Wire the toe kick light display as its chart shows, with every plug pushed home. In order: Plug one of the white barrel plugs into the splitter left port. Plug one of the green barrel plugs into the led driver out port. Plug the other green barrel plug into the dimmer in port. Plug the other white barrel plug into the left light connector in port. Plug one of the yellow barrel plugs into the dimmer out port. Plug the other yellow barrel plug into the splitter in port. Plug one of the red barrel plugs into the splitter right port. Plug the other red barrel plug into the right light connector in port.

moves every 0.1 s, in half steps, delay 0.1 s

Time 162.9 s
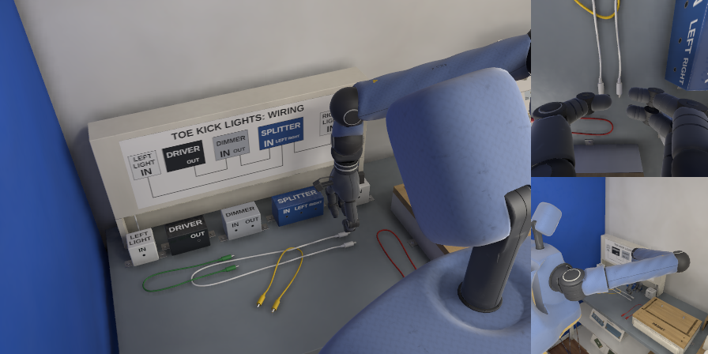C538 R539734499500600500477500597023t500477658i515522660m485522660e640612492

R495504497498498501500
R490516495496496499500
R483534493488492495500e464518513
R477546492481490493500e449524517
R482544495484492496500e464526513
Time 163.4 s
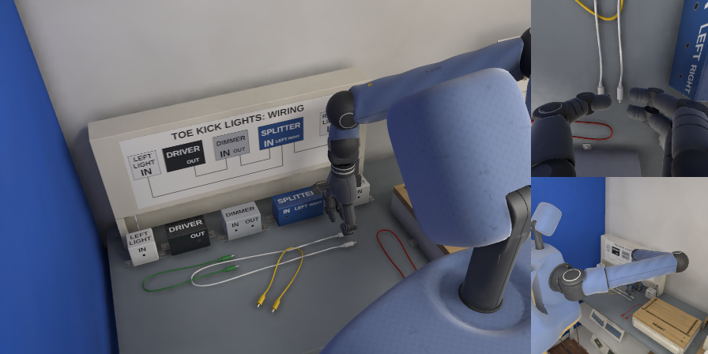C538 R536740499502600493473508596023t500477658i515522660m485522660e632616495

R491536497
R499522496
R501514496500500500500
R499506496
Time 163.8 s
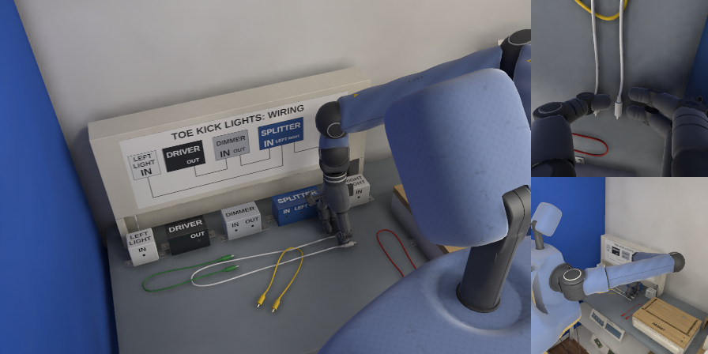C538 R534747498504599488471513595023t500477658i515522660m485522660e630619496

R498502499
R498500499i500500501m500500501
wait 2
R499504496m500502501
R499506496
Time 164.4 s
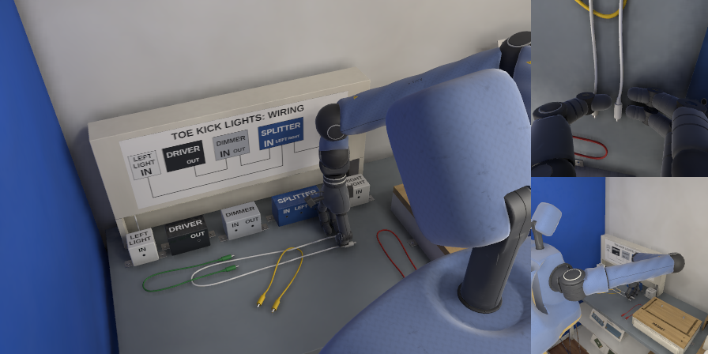C538 R534748498504599488471513595021t500477658i515521659m485521659e630620496

R499508496i500502502m500502502
hold
Rm500503503
Ri500503503
Rm500504504
Ri500504504
Rt500504500i500499503m500499503
R503504495t500505500i500497502m500497502
R507502496t500505500i500496501m500496501
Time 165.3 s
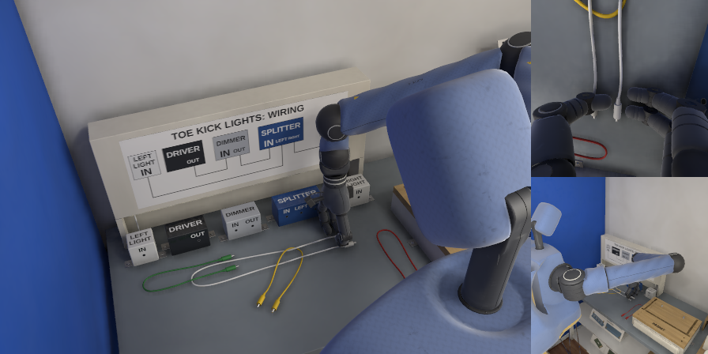C538 R534748498503599488471512595019t500478658i515520660m485520659e630620496

R507502494t500504500i500495500m500495500
Rt500503500i500496500m500496500
R501500496t500503500i500496501m500496501
Rt500503500i500496501m500496501
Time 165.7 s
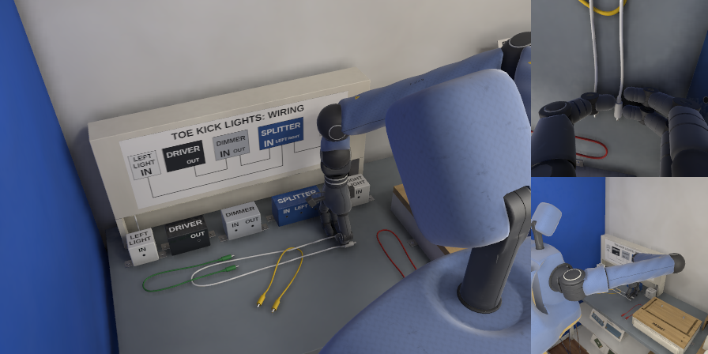C538 R535748498504599488471513595008t500483658i515514659m485514659e631620496

Rt500504500i500496501m500496501
Rt500499500i500495500m500501500
Ri500495500m500502500
Ri500495500
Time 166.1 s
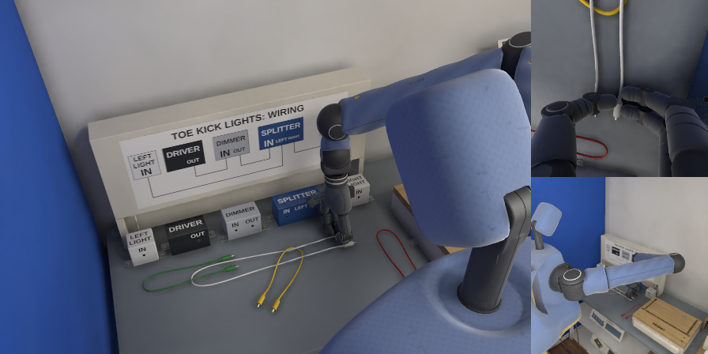C538 R535748498504599488471513595005t500484659i515510660m485513660e631620496

Ri500495500
Ri500495500
Rt500504498i500498499m500498500
Rt500505498
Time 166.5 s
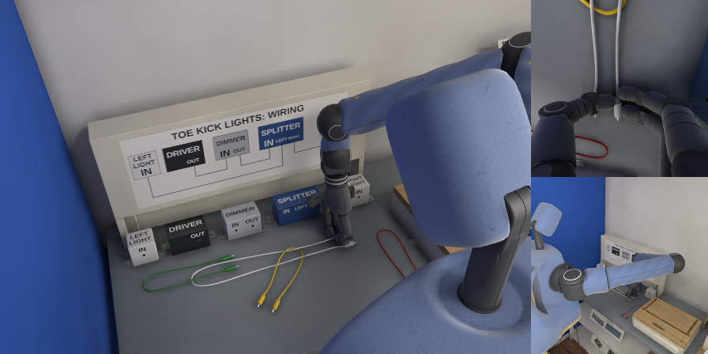C538 R535748498504599487471513595004t500483659i515505660m485513659e631620496

R499496498
R499492496i500499499
R499482496m500497499
R499470498500498500500t500504498i500497498
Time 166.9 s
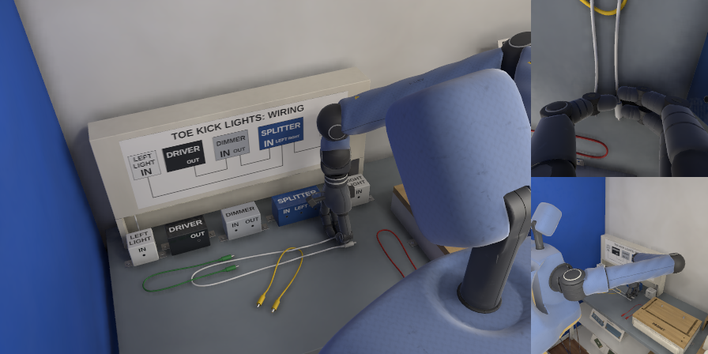C538 R535748498504599487471513595002t500485658i515506660m485513660e631620496

R497460497505484503500t500505498m500496498
R494454493508470506500e508468493
R491456492513454509500t500505497i500496498m500495498e512466492
R487460491519442509500t500506497e512468492
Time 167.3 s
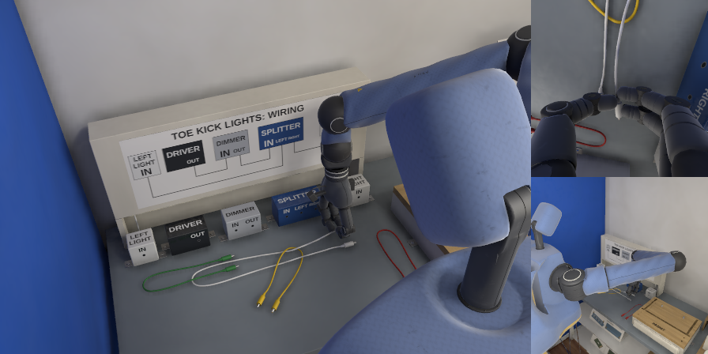C538 R534739498502600492455508589001t500486658i515506660m485513660e633613494

R483468491517436507500i500495498m500494498e498472494
R476476488509434503500t500507496i500495497m500494497e491478498
R471482488504434501500m500493497e480484502
R471490488502432499500t500508496i500494497e476488503
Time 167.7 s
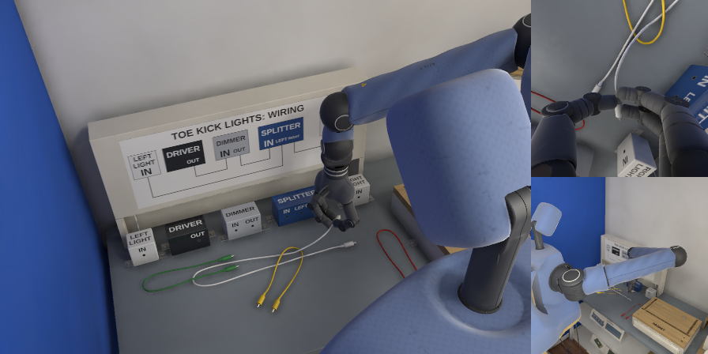C538 R531733496499600503421497562001t500486659i515505660m485513660e632608493

R469494488502432499500m500492497e470490503
R467498489499434498500t500509495i500494497m500492496e464492505
R464502492499434496500t500510495i500493496m500491496e458492506
R464508498497434497500t500510494e456498507
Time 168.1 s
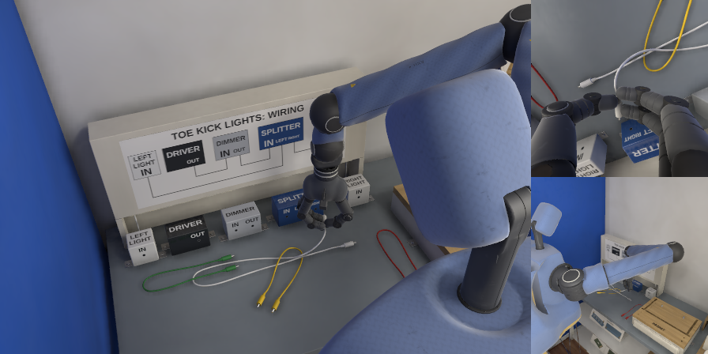C538 R523733494499600502400499508000t500486659i515504660m485513660e622604494

R468516505498444499500t500511494m500490495e460504506
R476520509498458501500t500511493i500492495
R485518513500476500500
R493514511500492500500t500512493i500491495m500489495
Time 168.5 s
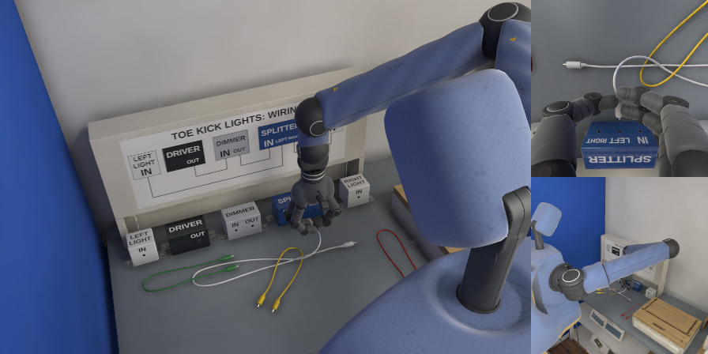C538 R517736495500600500404500472000t500487659i515504660m485513660e616604495

R495508506t500512492m500489494
R498502501t500513492m500488494
Ri500490494
Rt500514491
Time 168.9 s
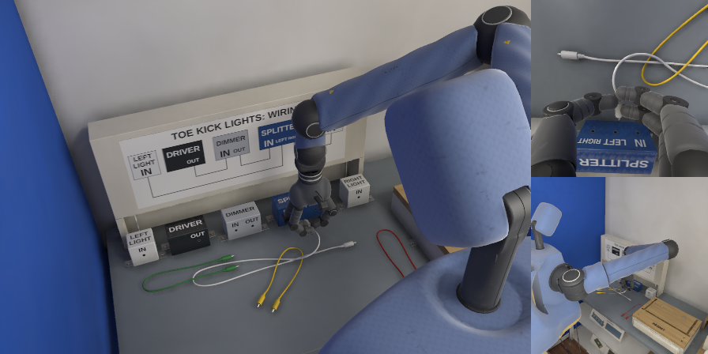C538 R516739497500600500405500468000t500486659i515504660m485513660e614605496

Ri500489494m500487494
Rt500515490i500489493m500487493
R498498501
R496500516500498500500t500516490i500488493m500486493
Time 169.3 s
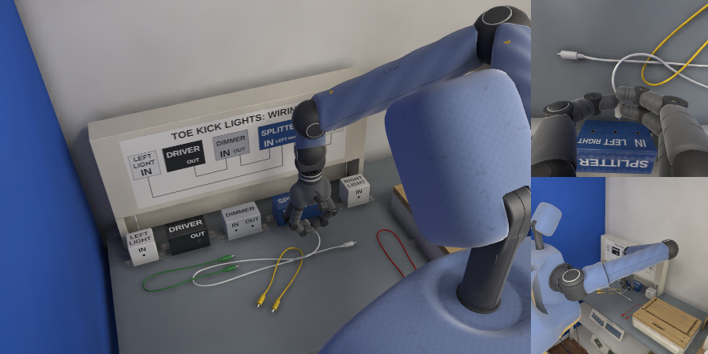C538 R516739498500600500405500468000t500486659i515504660m485512661e614606496

R496500528500496500500t500517489m500486492
R494502529i500488492m500485492
R492502523
R493502517i500487492
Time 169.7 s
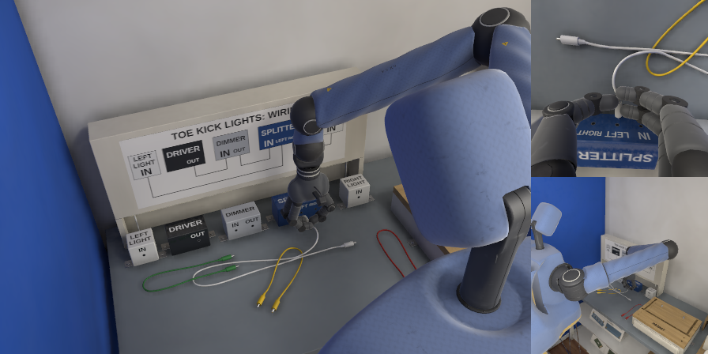C538 R515740504500600500406500467000t500487659i515503660m485512661e613607496

R493502512
R495502510502500499500
R497502509t500514491i500490494m500488494e490500501
R495500510t500512493i500492495m500491495
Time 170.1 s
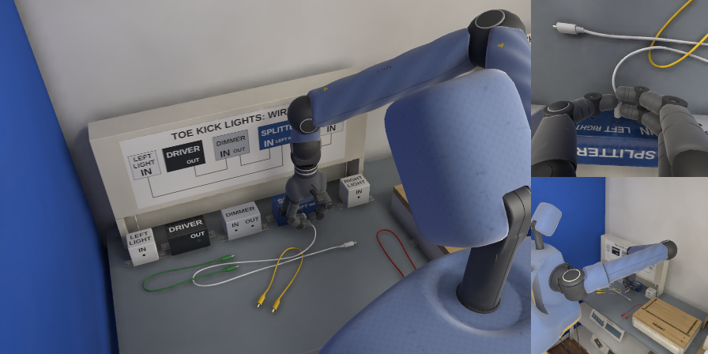C538 R514741507500600500406500467000t500486660i515503660m485511660e611607496

R493498512t500513492i500491495m500489495
R493496517t500515491i500490494m500488494
R491496519t500516489i500488492m500487493
R491498519t500518488i500487491m500485492
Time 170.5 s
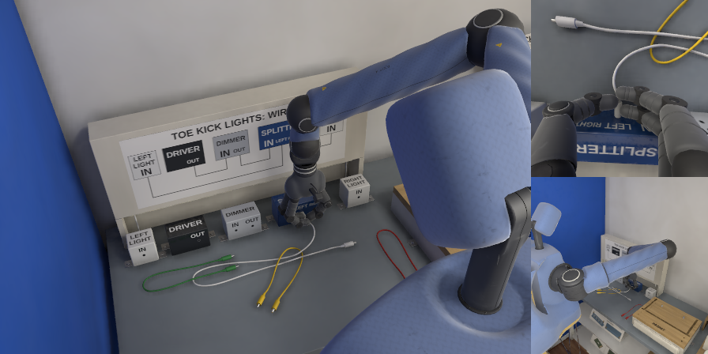C538 R513741508500600500406500467000t500486660i515504661m485511661e610607496

R493498517
hold
R493498517
hold
hold
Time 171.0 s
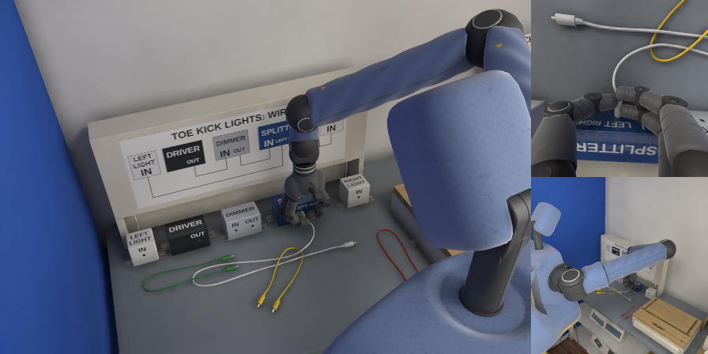C538 R513741509500600500406500467000t500487660i515504660m485511660e610607497

R497498505
R501498496
R501498496
hold
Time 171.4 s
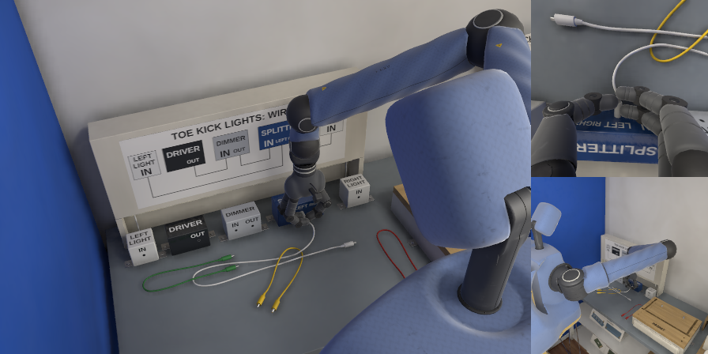C538 R513741508500600501406500467000t500487660i515503660m485511660e611607497

hold
R497496505
R495498510
R493498511
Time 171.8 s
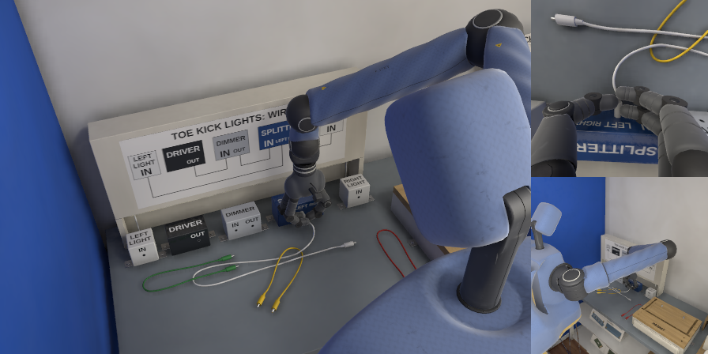C538 R513741508500600500406500467000t500487660i515503660m485511660e610608497

hold
R497498505
R498498501
R499498498
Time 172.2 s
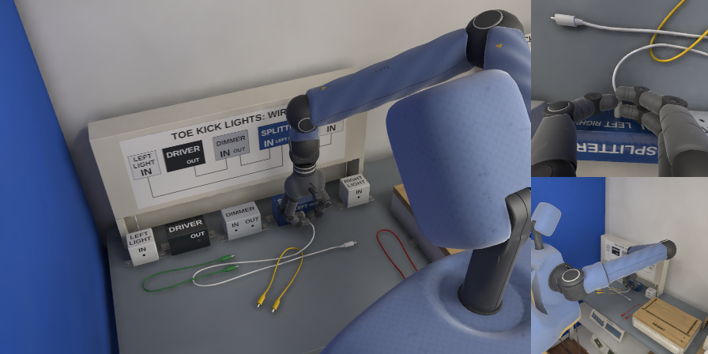C538 R513741508500600500406500467000t500487660i515503660m485511661e610608497

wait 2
Rt500515489i500490493m500488493
Rt500506495i500501497m500497496
Rt500494498i500514500m500507499
Rt500490499i500517500m500511500
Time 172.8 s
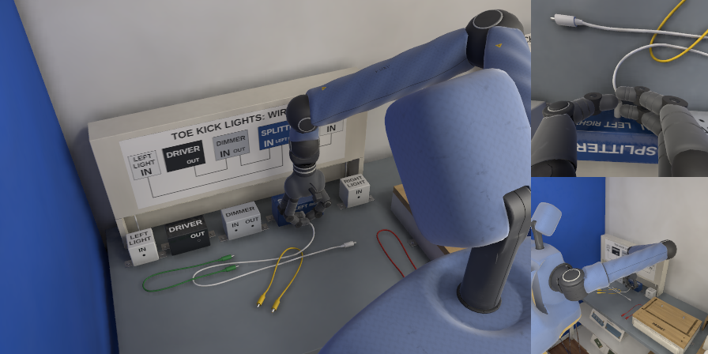C538 R513741508500600500406500467000t500486660i515504660m485511660e611608497

R498496499t500489500i500517500m500511500
Ri500509501m500507501
Rt500498500i500503500m500502500
hold
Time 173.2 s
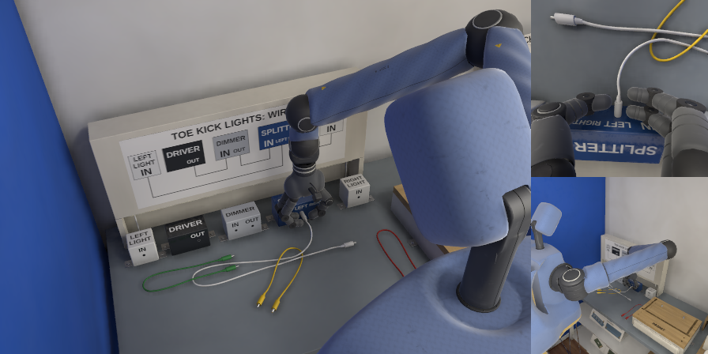C538 R513741509500600500406500467024t500476659i515522660m485522660e610608497

hold
R499496498
hold
R501494498
R501490498
R501482498
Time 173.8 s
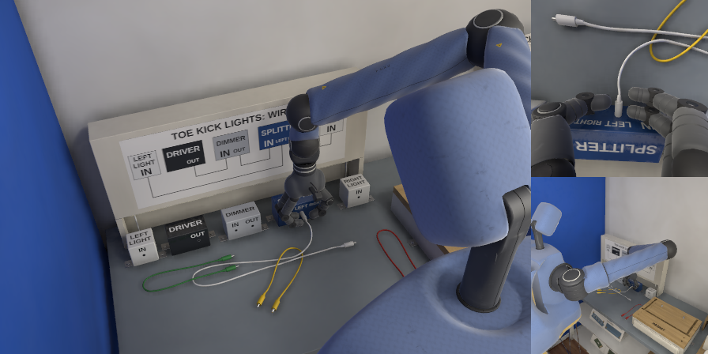C538 R513740508500600500406500467024t500476658i515522660m485523660e611607497

R502472493e505484496
R502462487e507476494
R499452467502506501500
R492446440507514504500
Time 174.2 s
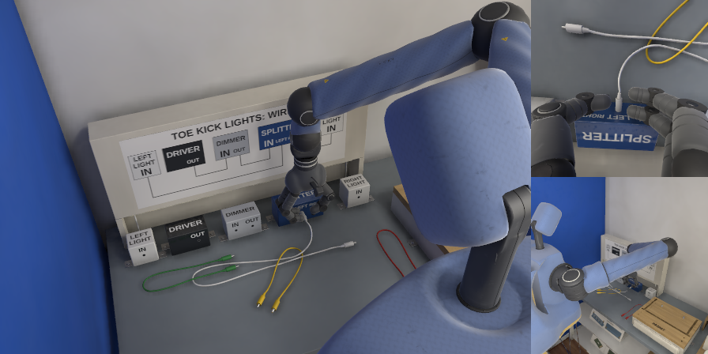C538 R514732505499600501405500468024t500476658i515522660m485523660e613602495

R475456430516526512500
R446476439526538524500e504502501
R429492450526546532500e483514505
R422498454519552534500e467520508
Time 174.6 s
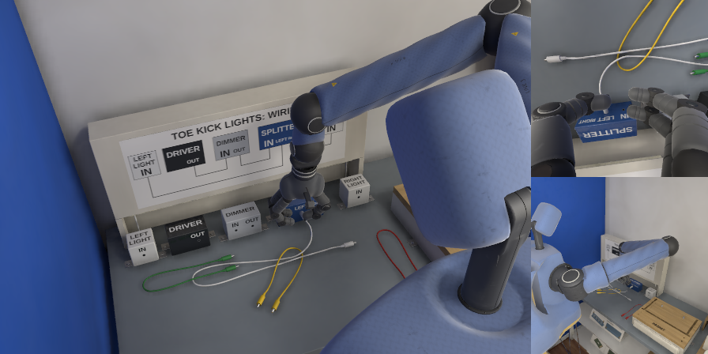C538 R503726493486597520401487494024t500476658i515522660m485523660e613600495

R418500458507556531500
R417500458493560527500
R415498459483560520500e429526507
R415498461474558512500e415520500
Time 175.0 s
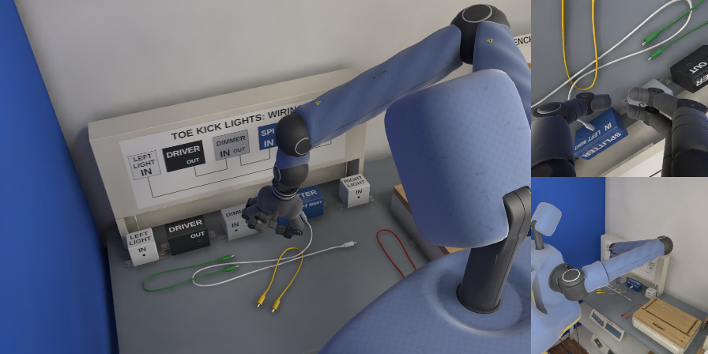C538 R487727485478594526411469533024t500476658i515522660m485523660e603604496

R418502462468556499500e405518497
R420510463464552484500
R430518467467542479500
R443526469475532480500
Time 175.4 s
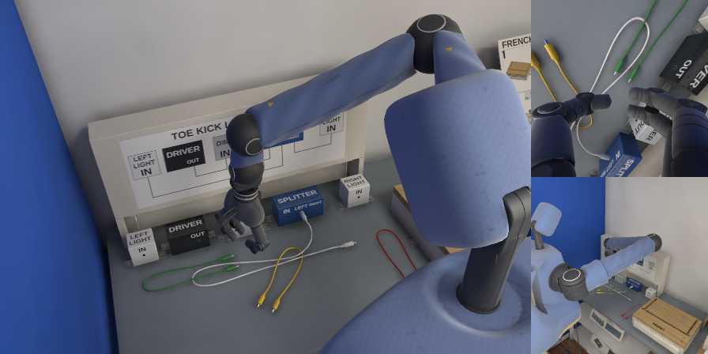C538 R470728477490599510431486572024t500476658i515522660m485523660e580608495

R461526474485522486500
R476520482494512493500
R488514489499506498500
R494506493e489502497
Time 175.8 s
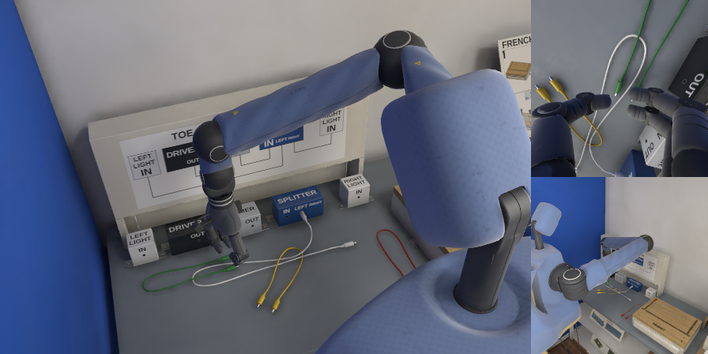C538 R462735472500600500443500582024t500476658i515522660m485523660e563615493

hold
R499498498500500500500
R499498498
hold
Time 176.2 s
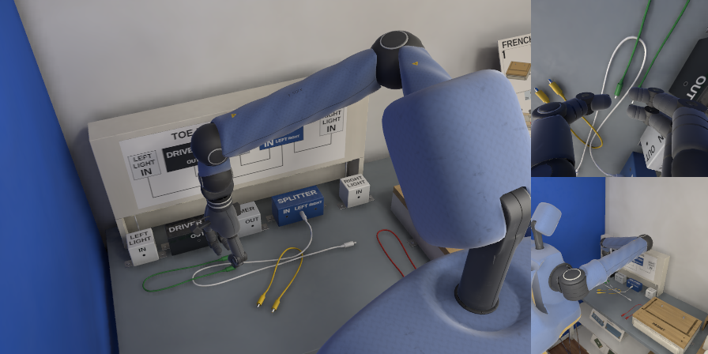C538 R462735472500600500443500582024t500476658i515522660m485523660e562614493

hold
R494510493505502503500
R489524491511504507500
R486540488514504511500
R486546489516504510500
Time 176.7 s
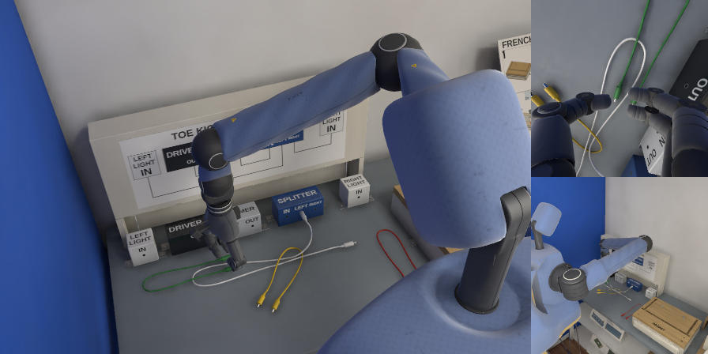C538 R460739471497600505445494583024t500476658i515522660m485523660e561618493

R491540492511504507500
R496524495
R501514496
R499506498e493502498
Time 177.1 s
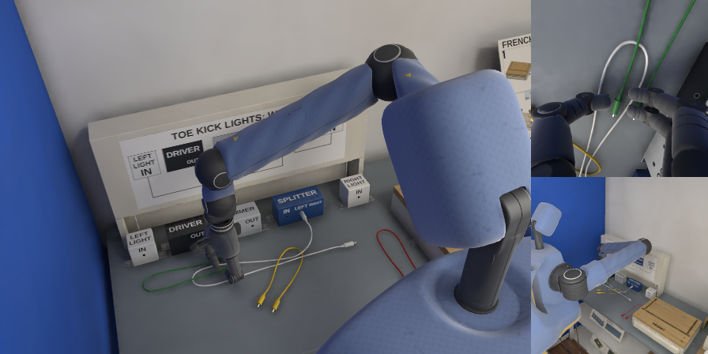C538 R459747470493599511447487584024t500476658i515522660m485522660e560623493

Re498496499
hold
hold
hold
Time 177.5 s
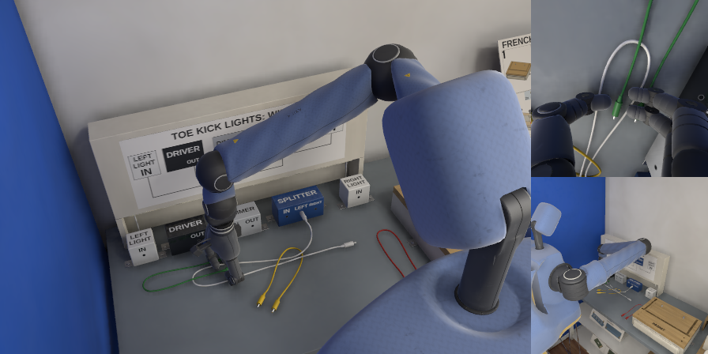C538 R459747470493599511447487584024t500476658i515522660m485522660e560622493

R499502496t500505500i500496500m500496500
R499504496t500506500i500495500m500495500
hold
Ri500495500m500495500
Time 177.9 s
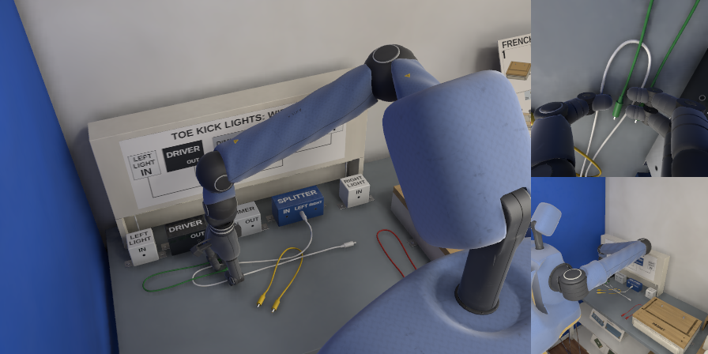C538 R459748470493599511447487584016t500480658i515519660m485519660e560622493

Rt500503500i500495500m500495500
Ri500495500m500495500
Rt500503500i500495500m500495500
Rt500503501i500495500m500495500
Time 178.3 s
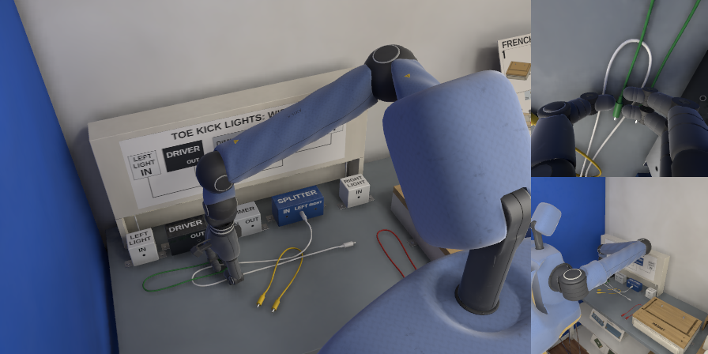C538 R459748470493599511447487584009t500482658i515514660m485514660e560622493

Rt500504501i500495500m500495500
Rt500499500i500495500m500500501
Rt500499500i500495500m500501500
Ri500494500
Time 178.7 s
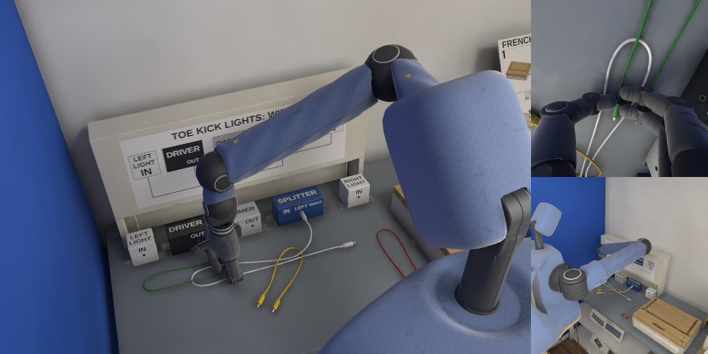C538 R459748470493599511447487584004t500484658i515509661m485511661e560622493

R499502498i500498499m500499499
Rt500504499i500498498m500496498
R499498498t500505499i500498498m500495498
R499494498t500505498m500495498
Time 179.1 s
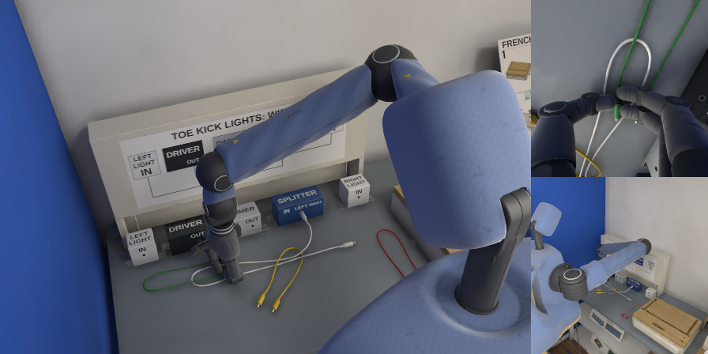C538 R459748470493599511447487584002t500484658i515506660m485511660e560622493

R499484498t500505498i500497498m500495498
R499472498502496499500t500506497m500494498
R497460497501484498500i500496498
R495456497498470494500t500507496m500493497
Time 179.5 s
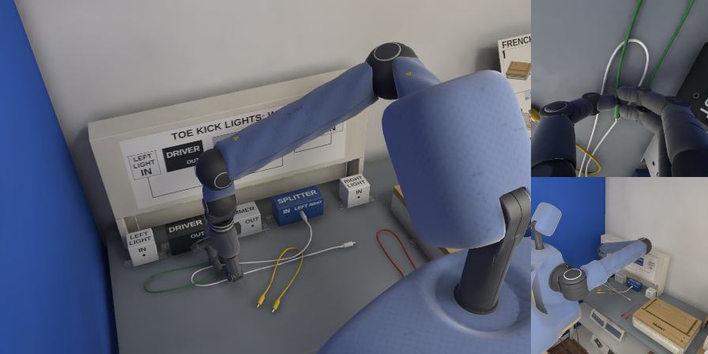C538 R459745470492599511446486583001t500484659i515506660m485511660e560620493

R493456498498452492500t500508496i500495498
R489462499499440490500e486460489
R483468499499436490500t500509495i500495497m500492496e477460486
R479474498498434492500i500494497m500491496e477466486
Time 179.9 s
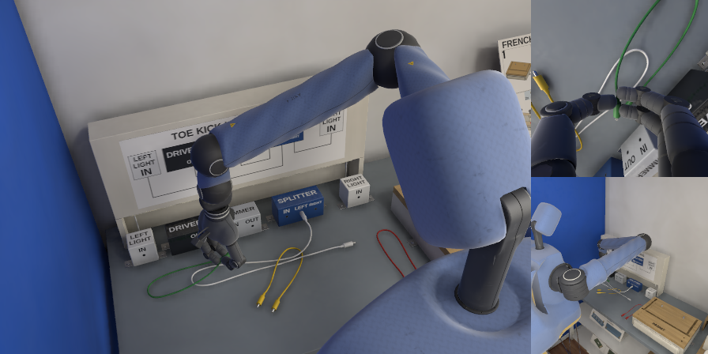C538 R457735470495600508417492555000t500485659i515505660m485511660e557610490

R475482499496434493500t500510495e473476485
R471490500496434493500e468482484
R470500503496434495500t500511493i500494496m500490495e464488484
R468506503496436495500e461492482
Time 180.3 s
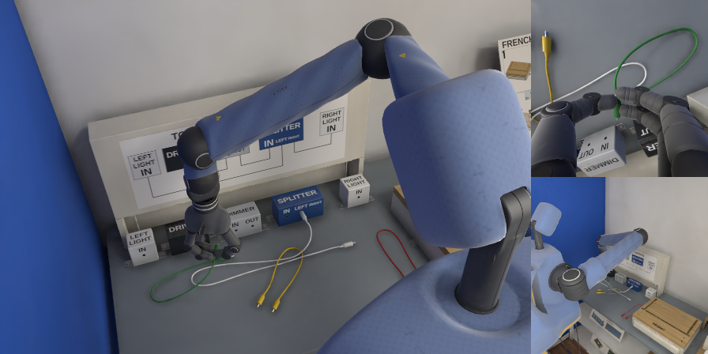C538 R451732470498600503400498507000t500485659i515504659m485511661e550604486

R473514508497446497500t500512493i500493496m500489495e466500485
R480518510498458499500e474508491
R489520512498478501500t500513492i500492495m500488494e484512496
R493518511500492500500e489516499
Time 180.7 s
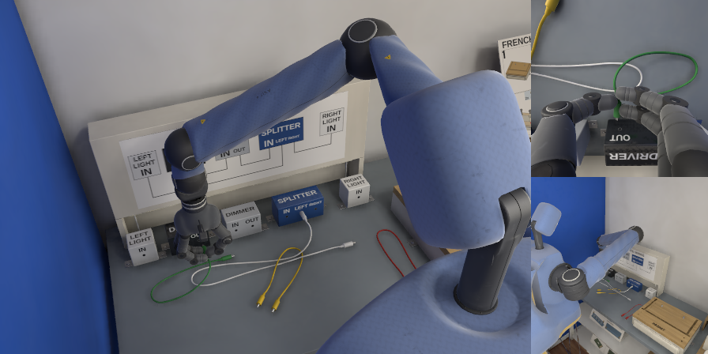C538 R446736472500600500404500472000t500485660i515503659m485510661e545604484

R497510505t500514491i500491495m500487493e494512500
R498502501e498506501
hold
Rt500516490i500491494m500486492
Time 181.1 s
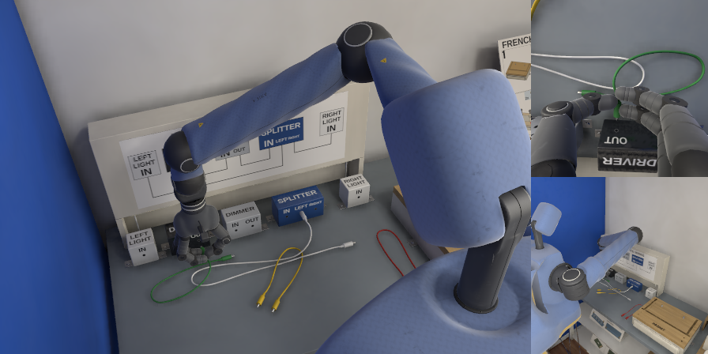C538 R445739474500600500405500468000t500485660i515503659m485510661e544605484

hold
Rt500517489i500490493m500485492
R498498501500498500500
R495500512496492499500
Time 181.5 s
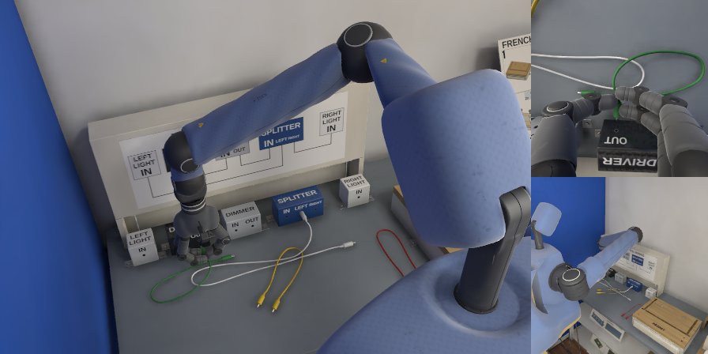C538 R445739474500600500405500468000t500486660i515503659m485510661e544605484

R492504523491486498500t500518488i500489493m500483491
R491504526493490498500
R492502521
R494502516
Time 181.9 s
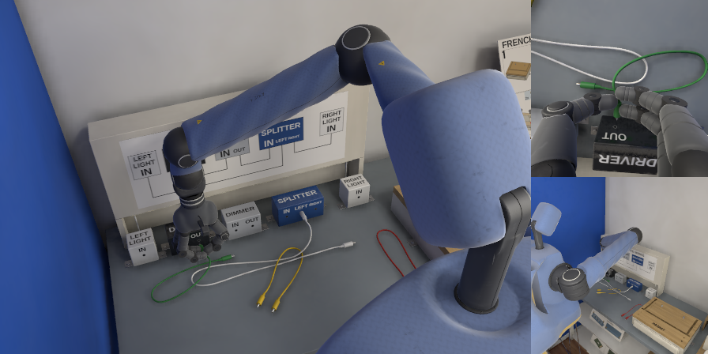C538 R444740478501600496408499461000t500486660i515503659m485510661e543607484

R495502512
R495504510
R497504509
R497500509
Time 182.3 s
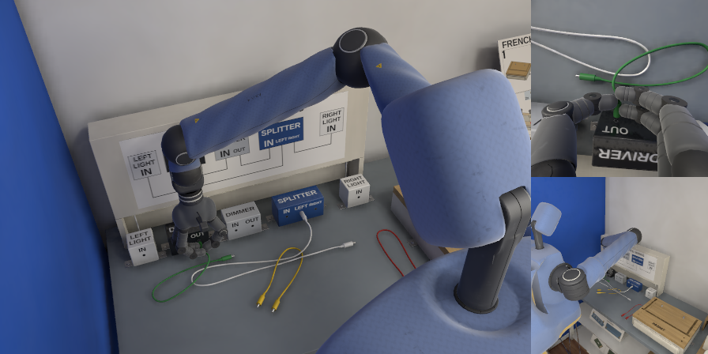C538 R443741482501600495408500461000t500486660i515503660m485510661e541608484

R494498514
R493500519
R491500519
R493500517
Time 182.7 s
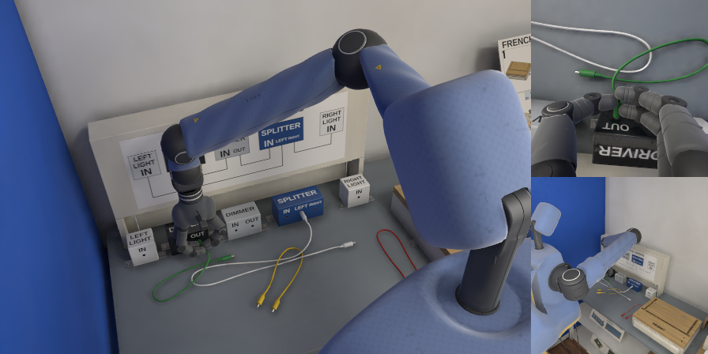C538 R442741484501600496408500461000t500486660i515503660m485510661e541609483

R493500519
hold
hold
R498500507
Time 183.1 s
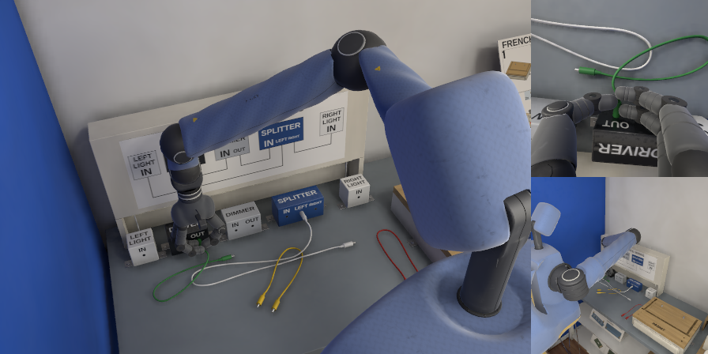C538 R442741484501600496408500461000t500486660i515503660m485510661e540609483

R501500498
R501500496e499494498
R501500496e495498497
hold
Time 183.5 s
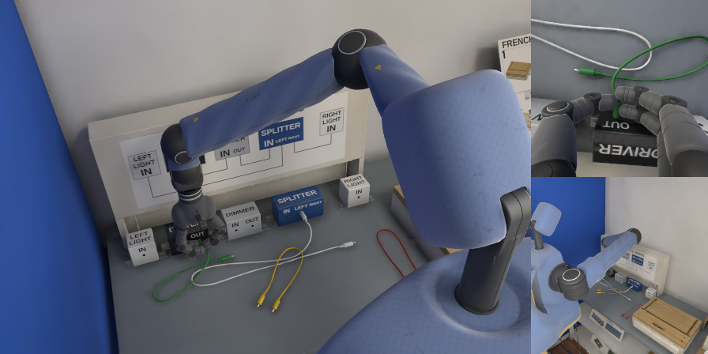C538 R442741484501600496408499462000t500486660i515503660m485510661e541608483

hold
R499500498m500484491
R498498501t500512492i500496495m500490494
Rt500500496i500509498m500503497
R500498500t500492500i500517500m500511499
